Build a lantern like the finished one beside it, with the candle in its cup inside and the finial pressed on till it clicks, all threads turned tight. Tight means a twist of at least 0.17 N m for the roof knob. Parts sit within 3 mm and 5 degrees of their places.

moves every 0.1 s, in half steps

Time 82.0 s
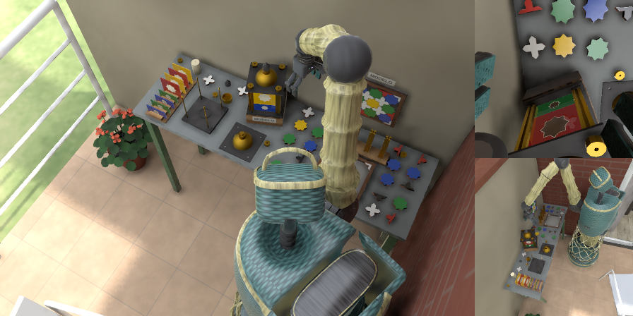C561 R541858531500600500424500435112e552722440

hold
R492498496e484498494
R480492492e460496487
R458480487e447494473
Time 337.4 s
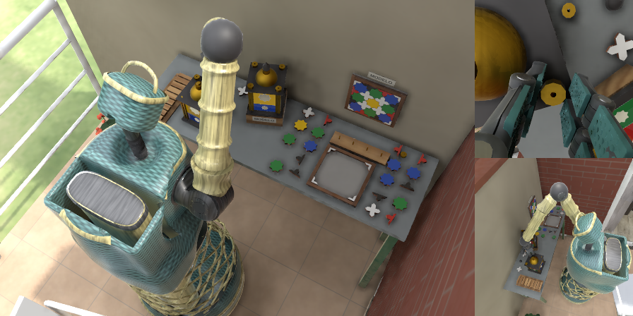C561 R458876548500600500593500537028e475730468

R500490500500454500500e545504493
R500482500500414500500e585512489
R502486499500394500500e602524494
R500496500500390500500e605534502
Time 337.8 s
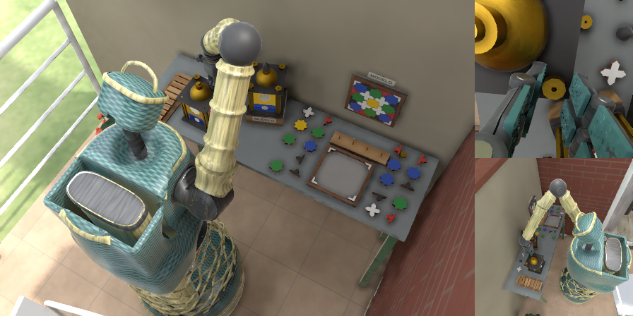C561 R458872548500600500561500579028e490733466

R498502501500392500500
R498504501500390500500e599548509
R500502500500390500500
R500502500498392501500e590556511
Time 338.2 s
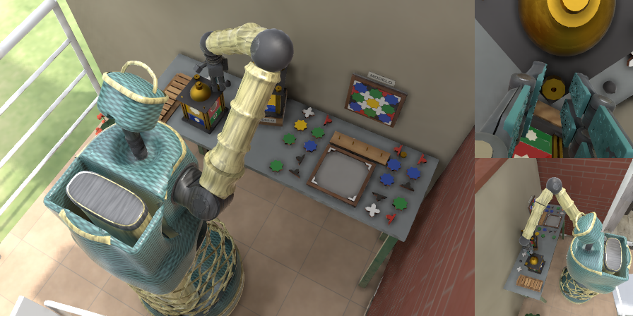C561 R458873548501600500493500600028e510742467

R500502500498392501500
R498506501500390500500e578560512
R500514500500390500500
R500522500500398500490e559562520
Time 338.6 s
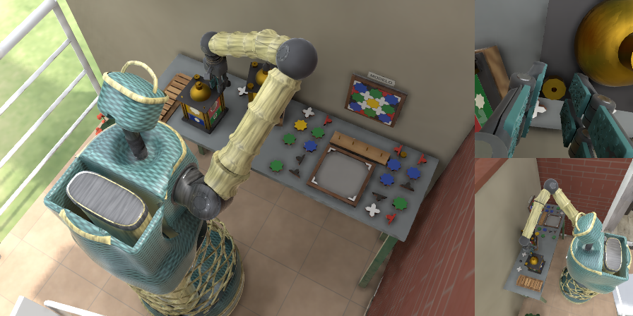C561 R458873548500600500416500554028e527755470

R498518501500436500500e537542514
hold
R500506497
R500506497500506500500
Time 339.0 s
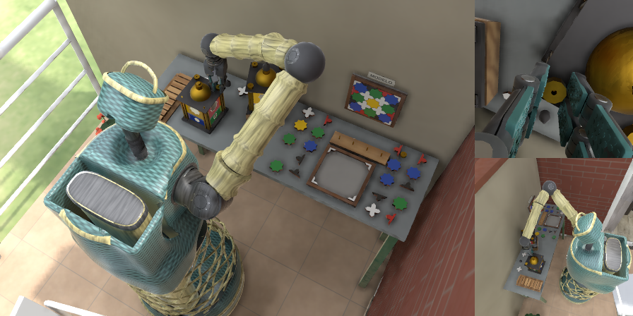C561 R458875548500600500404500529022e532761472

R500506497500536500493
R500506497500570500504e461464495
R499506498499588498500
R500504500499590498500e442452494
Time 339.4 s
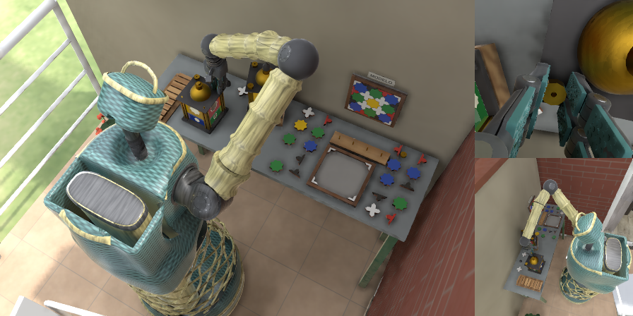C561 R458875548500600500424500565021e525754471

R500502500500590500500
R500502500500584500500e443456492
R500502500500552500500
R500500500499520498500
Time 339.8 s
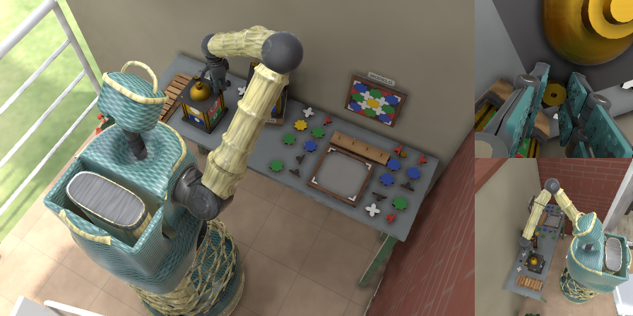C561 R458876548500600500468500595022e515746470

hold
hold
R501502502500540500500e472480497
R501502502500572500500
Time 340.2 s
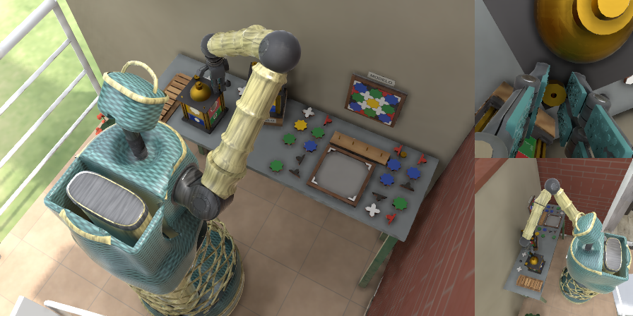C561 R458876548500600500481500598021e512745470

R500500500502554499500e455472494
R500500500
R500500500500504500500
hold
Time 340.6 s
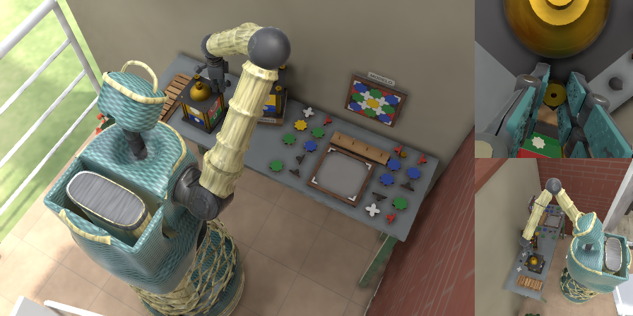C561 R458876548500600500505500600020e506741469

R500500500500500500510
R500500500500500500508
hold
hold
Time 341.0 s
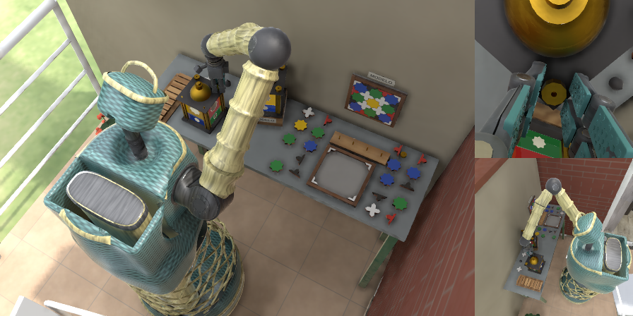C561 R458875548500600500505500600028e507741469

R500500500
R500486500
R500470500
R497462505500494500500
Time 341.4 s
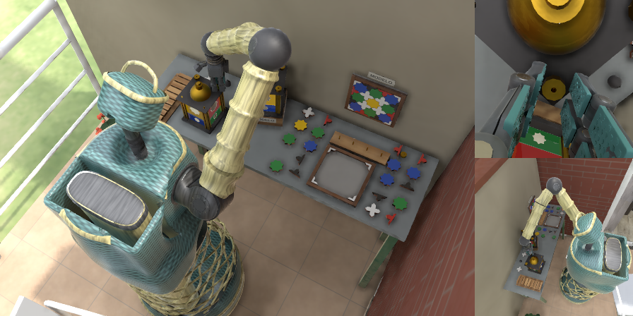C561 R458872548500600500505500600028e507740467

R496464511500486500500e514502489
R496480511500462500500e533518500
R497494510500440500500e547532509
R497498510500430500500e551538513
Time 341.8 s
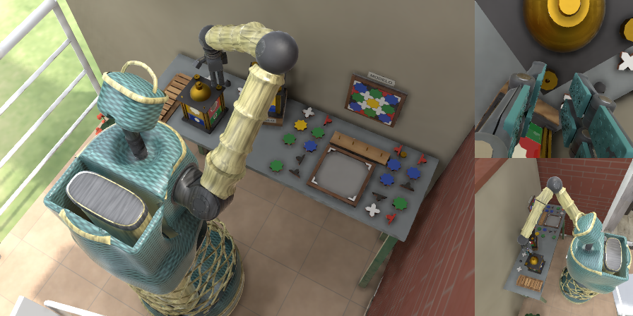C561 R457867550500600500478500598028e513743466

R497500510500430500500e548540516
R496502511500430500500e546540517
R496504511500430500500e543540520
R496504511500430500500e539542520
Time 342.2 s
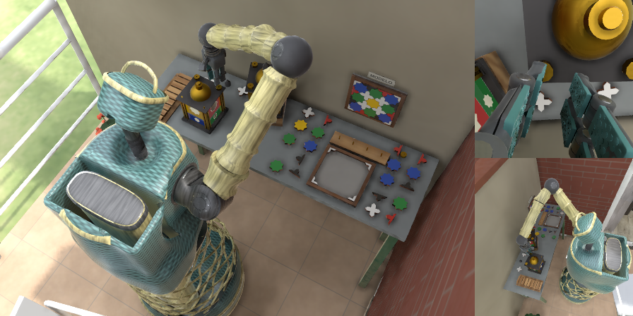C561 R457867552500600500431500573028e523752470

R495504514500428500500e536542520
R494502515500426500500e533544523
R494502515500428500500e532542521
R494504512500428500500e529542521
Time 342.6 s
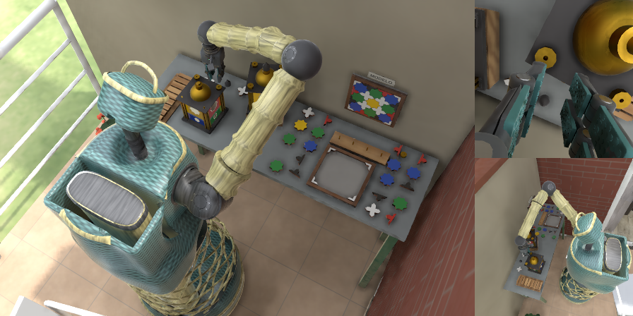C561 R456867555500600500406500533028e530761474

R494504512500428500500e526540520
R495504514500428500500e523540520
R494504515500428500506e522540518
R494504515501428502500e524542517
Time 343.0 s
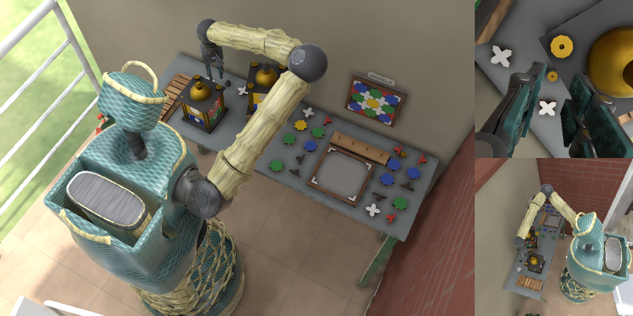C561 R455867558500600500404500473029e536770479

R495504514501428504500e527544515
R494504512501428507500e529548515
R495504514502428509500e529552515
R495504514500428510500e528552513
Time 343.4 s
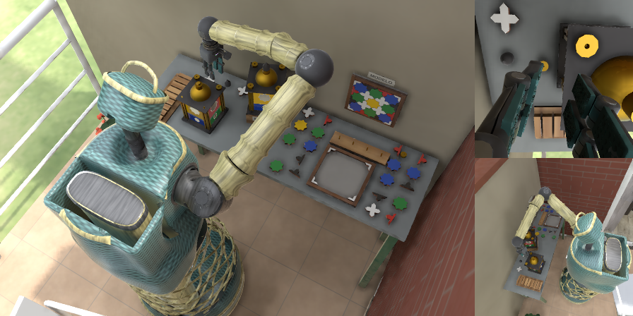C561 R454867561496600500432497427034e542780482

R494506512500430510500e524552514
R494504512502430509500e519550515
R493504511502430509500e516550518
R495506509500430510500e514548517
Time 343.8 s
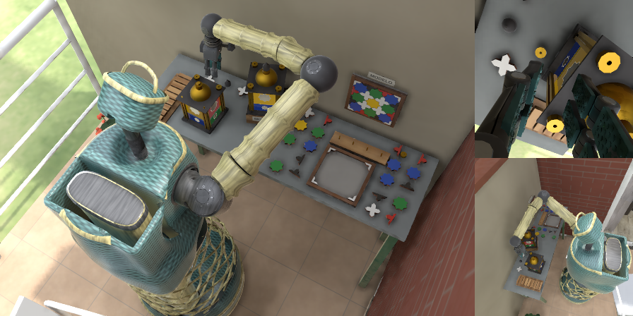C561 R453868564490599496479494402034e546791486

R496508511500430510500e510548520
R496506511500430510500e508546519
R495506509502428509500e505542519
R495508507502428509500e502542522
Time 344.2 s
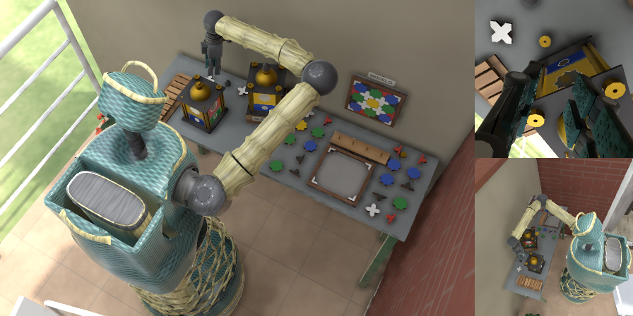C561 R452869566486599490532495405034e547801490

R495508507500428510500e500544523
R498510507500428510500e496542524
R497512510502430509500e493538523
R495522514502454506500
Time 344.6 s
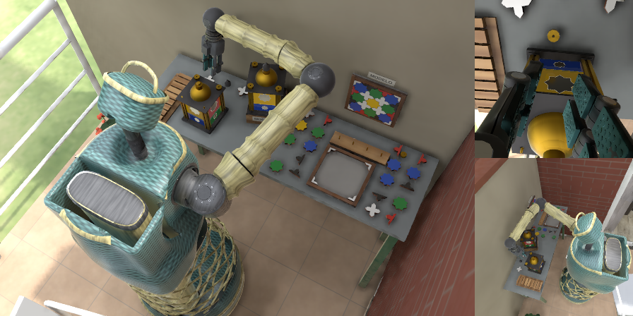C561 R451871568486598483576499435034e547810495

R494534515
R496542511
R497538505
R498522501500500500500
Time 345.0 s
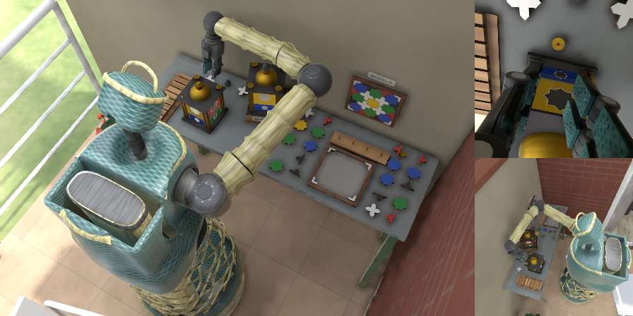C561 R450878570487597482580500441034e546814498

R500508500
hold
hold
Re497490500
Re491460495
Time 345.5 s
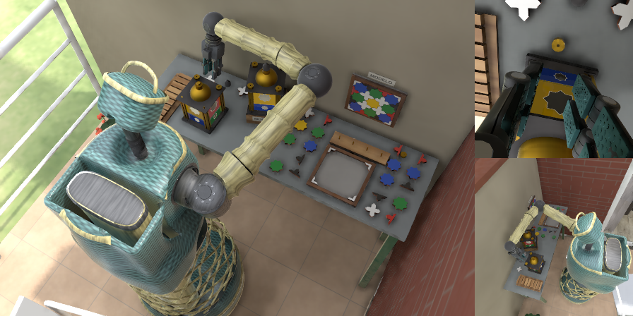C561 R451879570487597482581500441034e545813498

Re482438494
Re477426490
R499502498e473426491
Re468430492
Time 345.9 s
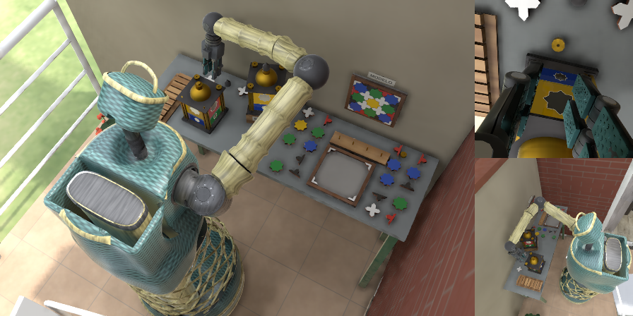C561 R450879570487597482581500441034e541799496

Re467432493
Re464434493
Re461434492
Re458438492
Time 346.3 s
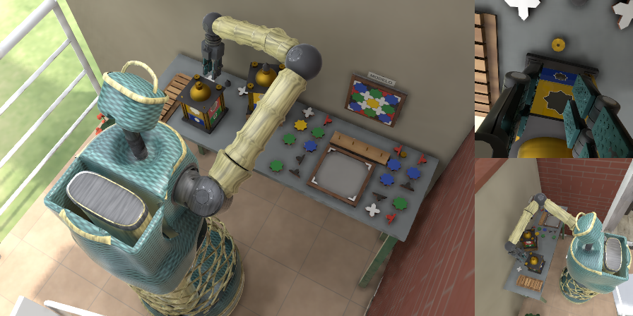C561 R450879570487597482581500441034e533785494

Re455440494
Re452442494
Re449444494
Re449448494
